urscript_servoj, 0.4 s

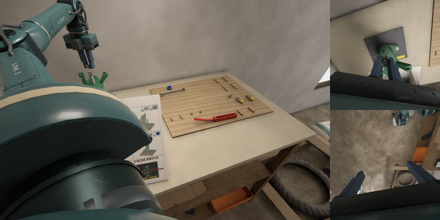R joints -4 119 19 109 122 -93 26, 354 -381 370, 0 0 -100, 0 100 0, 110. L joints 64 100 -55 49 -92 100 -5, 190 777 264, 0 -1 -100, 72 -70 1, 17. Torso joints 419. Base. Head 54 40. Camera 76 70 557, 45 62 -64, 81 -58 0
servoj([-0.0682, 2.0826, 0.3336, 1.8970, 2.1342, -1.6225, 0.4460]) # right
rq_move(0) # right
servoj([1.1105, 1.7539, -0.9619, 0.8518, -1.6086, 1.7441, -0.0823]) # left
rq_move(216) # left
set_torso([0.419])
set_base([0.000, 0.000, 0.0000])
set_head([0.9492, 0.7001])

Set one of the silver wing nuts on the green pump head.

servoj([-0.0643, 2.0807, 0.3324, 1.8988, 2.1339, -1.6246, 0.4468]) # right
servoj([1.1108, 1.7562, -0.9639, 0.8545, -1.6068, 1.7436, -0.0821]) # left
rq_move(231) # left
set_base([-0.013, 0.004, 0.0000])
set_head([0.9474, 0.6995])
